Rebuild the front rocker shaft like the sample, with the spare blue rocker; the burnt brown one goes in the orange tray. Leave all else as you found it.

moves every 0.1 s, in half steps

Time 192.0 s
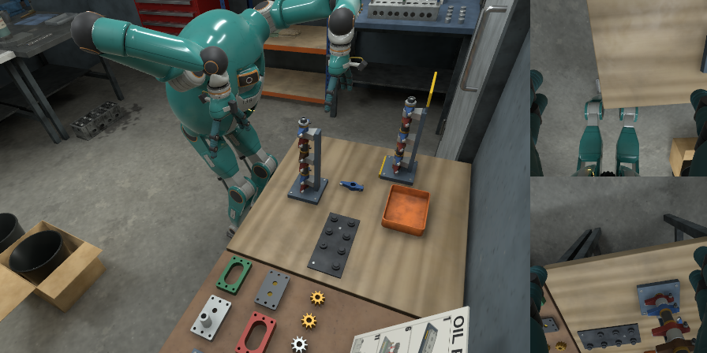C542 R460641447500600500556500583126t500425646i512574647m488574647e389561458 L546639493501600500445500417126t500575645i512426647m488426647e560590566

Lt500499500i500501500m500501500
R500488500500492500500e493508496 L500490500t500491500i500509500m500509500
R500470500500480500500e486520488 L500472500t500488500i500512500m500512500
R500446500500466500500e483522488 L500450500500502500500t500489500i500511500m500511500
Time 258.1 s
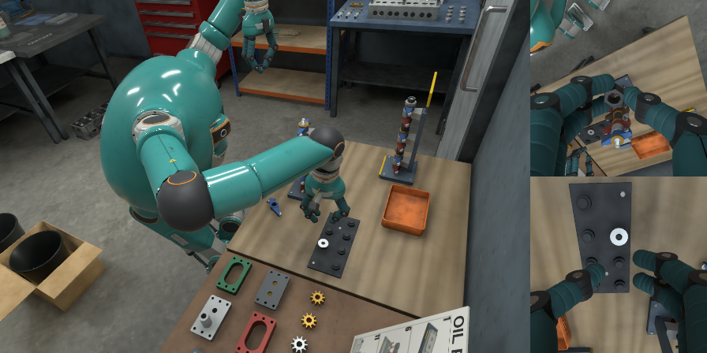C542 R520657383501600503409500541024t500479645i512521647m488521647e460590338 L488599476499600501582500557007t500512645i512488646m488486647e493552550

R500392503506496500500t500506498i500495498m500495498
R498392513503496500500t500499500i500500501m500499500
R494396525504496502500t500498501i500501501
R487404545506494500500
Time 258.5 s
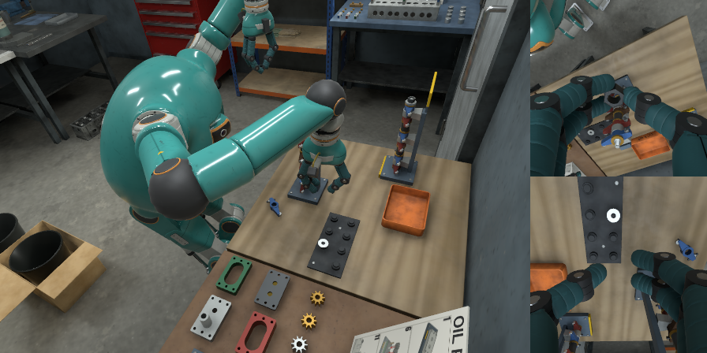C542 R519633387501600507407498538022t500480645i512519647m488519646e458584339 L488600476499600501582500557007t500512645i512488646m488486647e493552550

R483416563506494500500
R478436581506494500500e526472525
R475456593e530470529
R472474601503496500500e537474534
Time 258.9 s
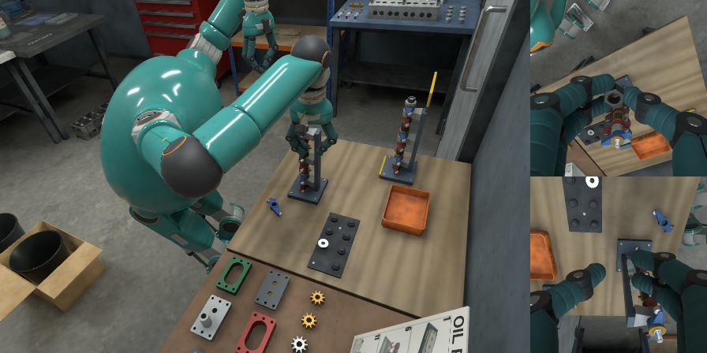C542 R514621406501599510406498534023t500480645i512519647m488519647e464578344 L488600476499600501582500557007t500512645i512488646m488486647e493553550

R472490604506496500500e543482537
R476500603506496500500e544482541
R483504596
R494506575503498500500
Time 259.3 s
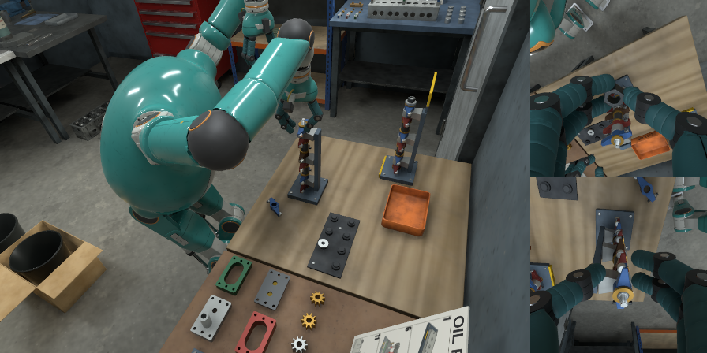C542 R509621428501599512405497531023t500480645i512519647m488519647e474574354 L488600476499600501582500557007t500512645i512488646m488486647e493553550

R504506551
R506506527
hold
hold
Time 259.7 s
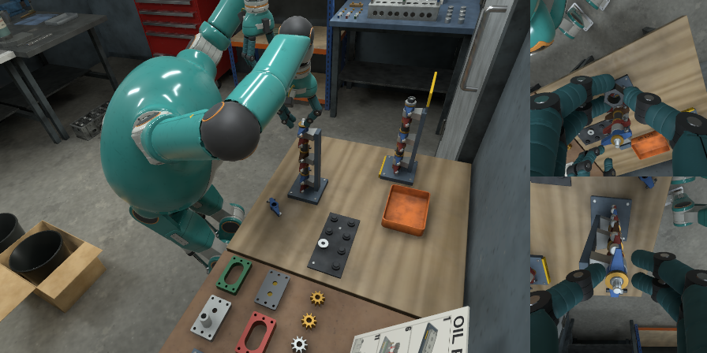C542 R510621433501599513405497531023t500480645i512519647m488519647e478573358 L488599476500600501582500557007t500512645i512488646m488486647e493553550

hold
R501512504
R504524507
R504530507
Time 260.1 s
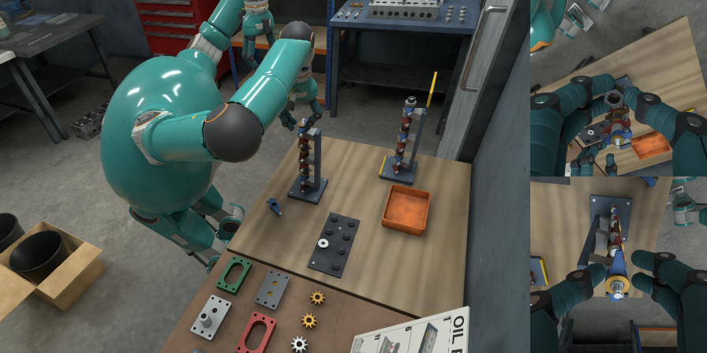C542 R511625434501599514405497531023t500480645i512519647m488519647e479574358 L488600476499600501582500557007t500512645i512488646m488486647e493553550

R501528507500502500500t500504500i500495500m500496500
R500524506m500495500
R501520501t500504500i500495500m500495500
Rt500504500i500494500m500495500
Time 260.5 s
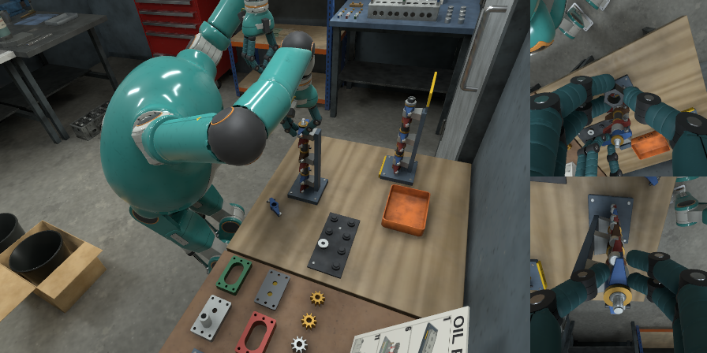C542 R511630435501599513405497532014t500484645i512514647m488515647e481576358 L488600476499600501582500557007t500512645i512488646m488486647e493553550

R500504500t500504500i500495500m500495500
Rt500504500i500494500m500499500
Rt500499500i500494500
Rt500505498i500496498m500495498
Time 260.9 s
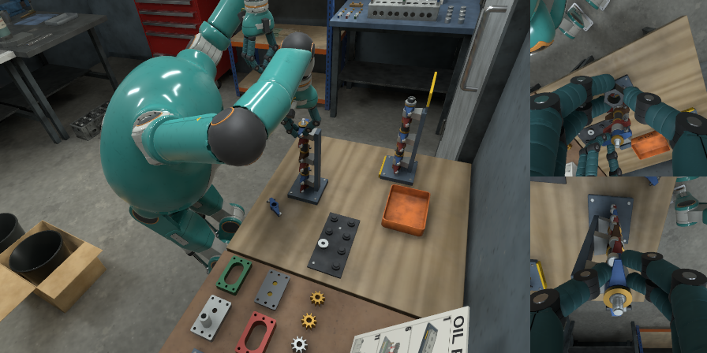C542 R511630435501599514405497532010t500485646i512509648m488514647e481576358 L488599476500600501582500557007t500512645i512488646m488486647e493553550

Rt500515493i500489494m500486494
Rt500525487i500484491m500480491
Rt500526485i500481490m500478490
R500498500m500479490
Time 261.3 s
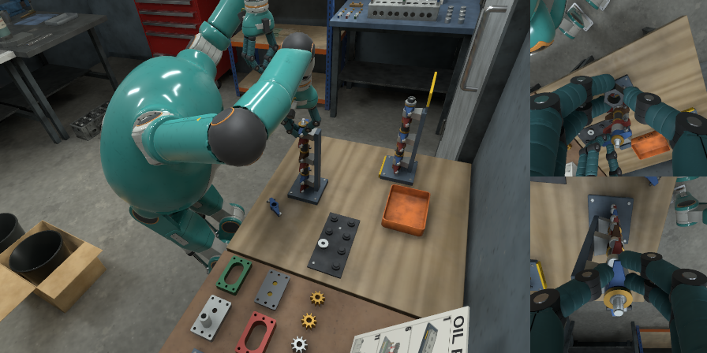C542 R511630434501599514405497532006t500488644i512508646m488512646e481576358 L488600476499600501582500557007t500512645i512488646m488486647e493553550

R500490500t500525486
R500478500
R500462500t500524487
R500452500
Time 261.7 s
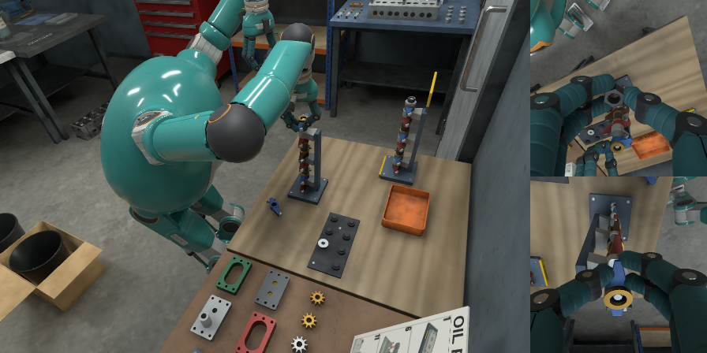C542 R511624434501599514405497532005t500488644i512508646m488512646e480575359 L488599476499600501582500557007t500512645i512488646m488486647e493553550

R500450500e493478507
R500456500e493478507
R499472501
hold
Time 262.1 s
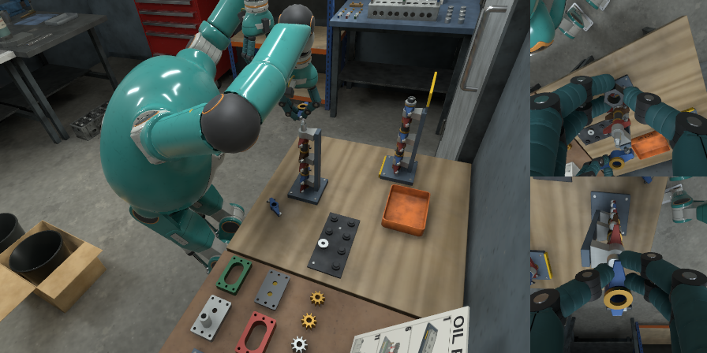C542 R511616435501599514405497532005t500488644i512508646m488512646e479571360 L488600476499600501582500557007t500512645i512488646m488486647e493552550

R500500500
hold
R499500496
R492500483
R481500466
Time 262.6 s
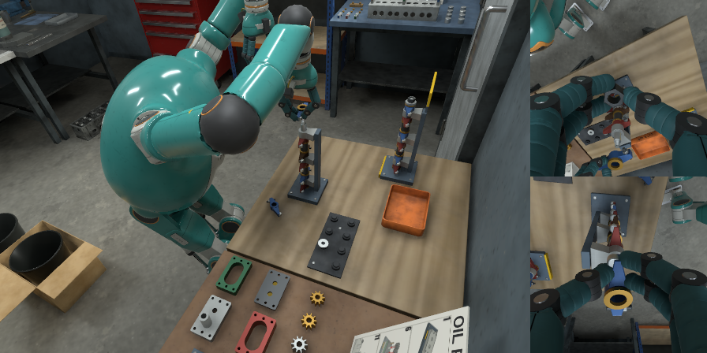C542 R510616433501599513405497532005t500488644i512508646m488512646e478571359 L488600477499600500582500557007t500512645i512488646m488486647e493552550

R469500441
R458500424
R454500414501502501500
R453498410
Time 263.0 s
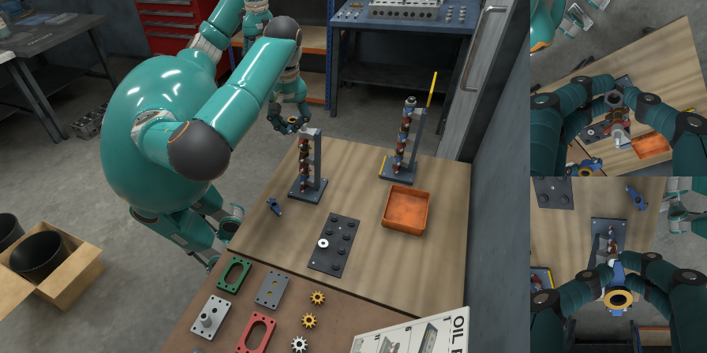C542 R502617418501599514406497533005t500488644i512508646m488512646e465575346 L488599476499600500582500557007t500512645i512488646m488486647e493552550

R450498407
R449500408
R451500411
R456502415500502500500
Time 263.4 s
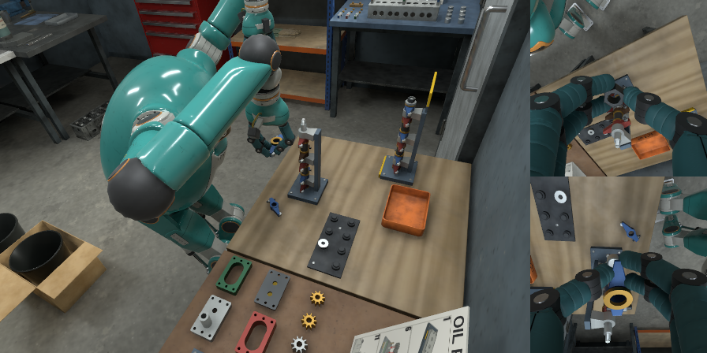C542 R491616397501599514406496533005t500488644i512508646m488512646e443581335 L488600476499600500582500557007t500512645i512488646m488486647e493552550

R464512433
R473524454
R487536474500500503500
R495544489
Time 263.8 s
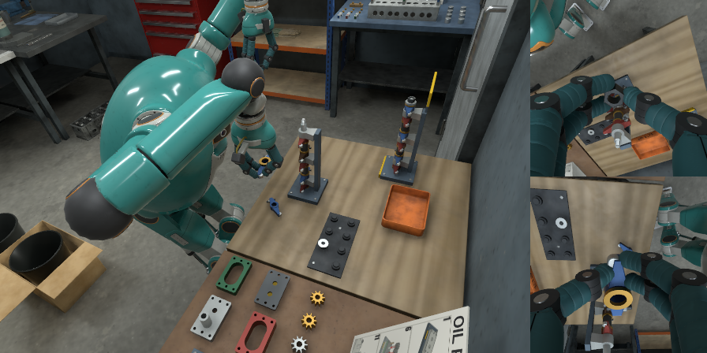C542 R484621386501599515406496534005t500488644i512508646m488512646e429585332 L488599476499600500582500557007t500512645i512488646m488486647e493552550

R502554496
R501562499500502500500
R500564500
R500564500500502500500
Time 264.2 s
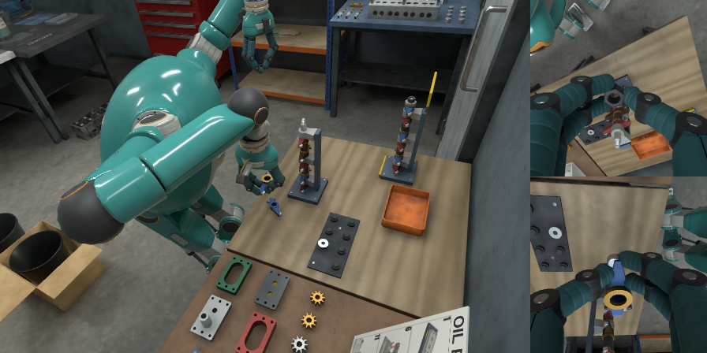C542 R484635386500599515406495534005t500488644i512508646m488512646e426586332 L488599476499600501582500557007t500512645i512488646m488486647e493552550

R500566500
R500566500
R501566499
R501566499
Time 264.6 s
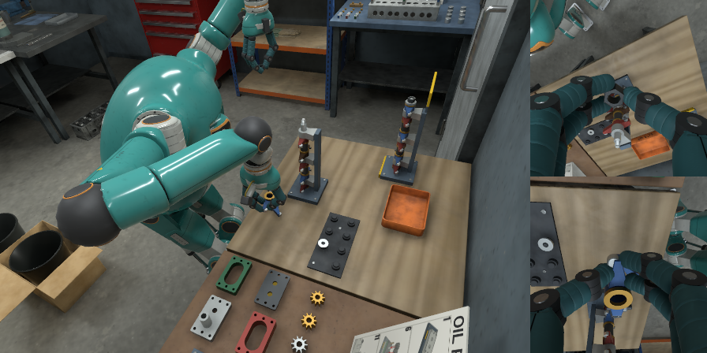C542 R485649386500599515406495535005t500488644i512508646m488512646e425587332 L488599476500600501582500557007t500512645i512488646m488486647e493552550

R500566500500502500500
R500564500
R500564500
R500566500
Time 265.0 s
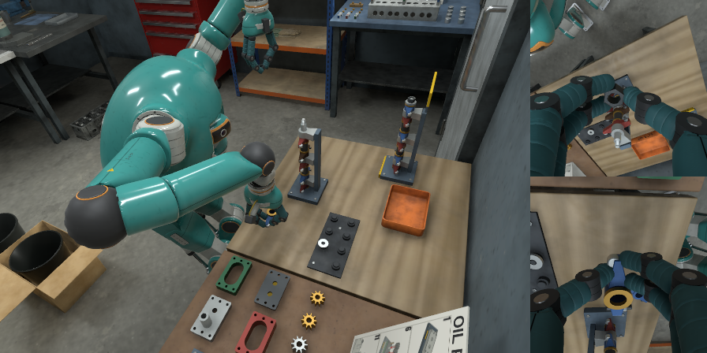C542 R485664386500599515407494536005t500488644i512508646m488512646e428588331 L488599476500600501582500557007t500512645i512488646m488486647e493552550

R500566500
R500566500501502499500
R500564500
R500560500
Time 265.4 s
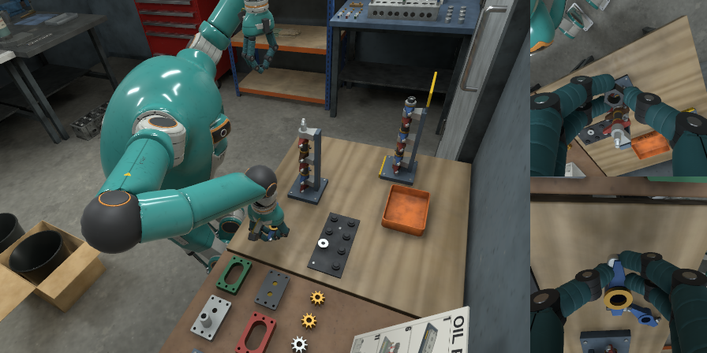C542 R484679386500599516407494536005t500488644i512508646m488512646e434591331 L488599476500600501582500557007t500512645i512488646m488486647e493552550

R500550500
R499540499e518506502
R499528499
R503516500
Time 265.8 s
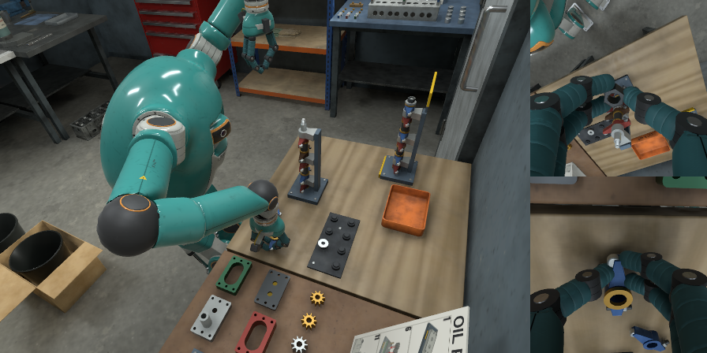C542 R485688386501599516407495536005t500488644i512508646m488512646e438593331 L488600476499600501582500557007t500512645i512488646m488486647e493553550

R500510500
hold
hold
Rt500519491i500486494m500483493
R500502500t500506497i500495498m500494498
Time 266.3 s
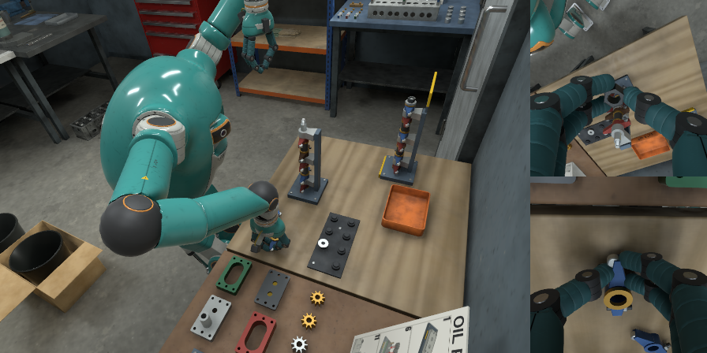C542 R484689386500599516407495536006t500488644i512508646m488512646e439594331 L488600477500600500582500557007t500512645i512488646m488486647e493553550

Rt500499500i500501500m500501500
Rt500498500i500502500m500502500
Rt500497500i500503500m500503500
Rt500496500i500504500m500504500
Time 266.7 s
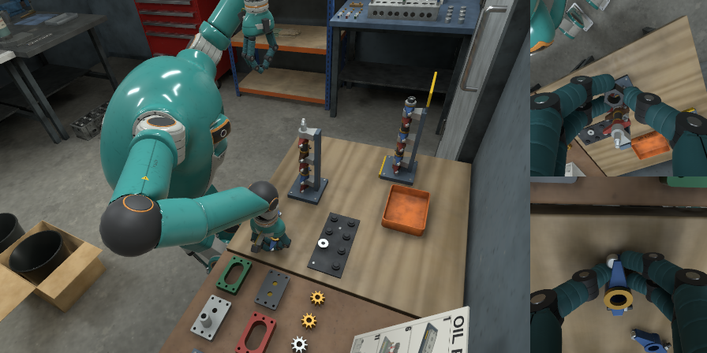C542 R485689386501599516407495536010t500485644i512510645m488515647e439594331 L488600476499600501582500557007t500512645i512488646m488486647e493553550

Rt500493501i500510501m500505500
R499500499t500492501i500512501
R499486499t500492502i500511502
R500466500t500493501i500508501
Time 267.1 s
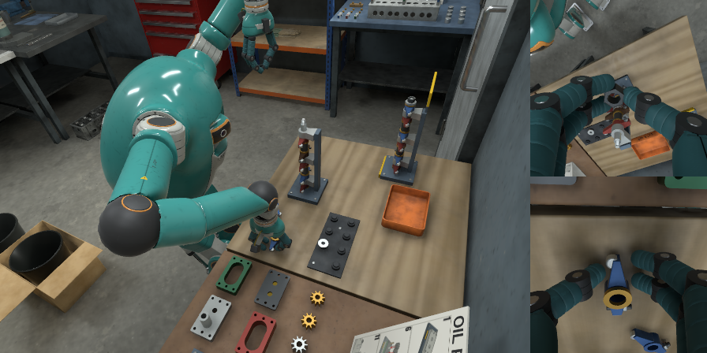C542 R484688386501599516407495536025t500478645i512520646m488519647e438593331 L488600476499600501582500557007t500512645i512488646m488486647e493553550

R500440500500506500500t500500501i500500501
R499418501499516501500t500499500i500502500m500505500
R499404501499526501500t500496500i500504500m500508500 L500500500
R499398501499534501500
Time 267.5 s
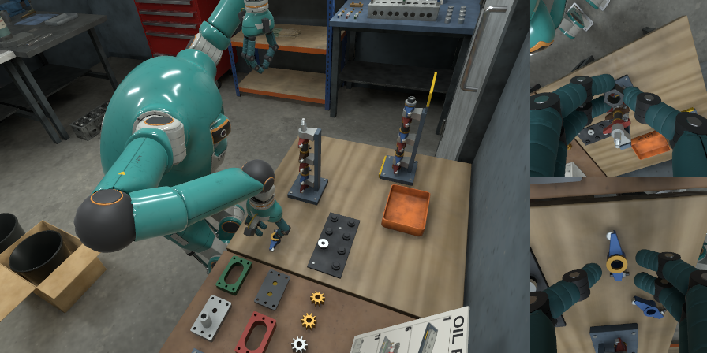C542 R484671386502599515412495547032t500475646i512524647m488523647e429590331 L488599476499600501582500557007t500512645i512488646m488486647e493553550

R500396500496540501500m500504500
R499396501497542503500
R501396504497542503500
R503396506497542503500
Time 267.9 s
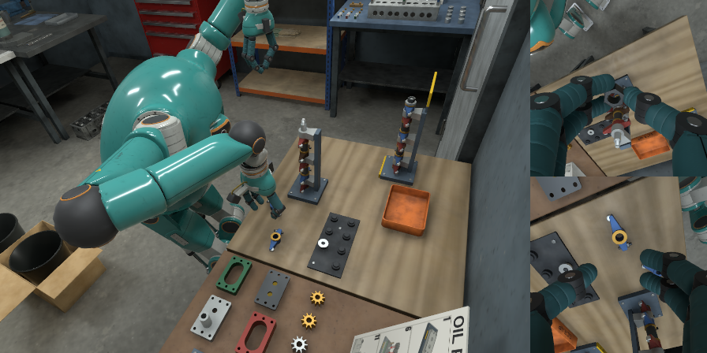C542 R484648386506599511430496572038t500472646i512527647m488527647e424587332 L488600476499600501582500557007t500512645i512488646m488486647e493553550

R508398514496546504500
R513400526497550506500
R526410542497552506500
R535420558497556506500e601460525
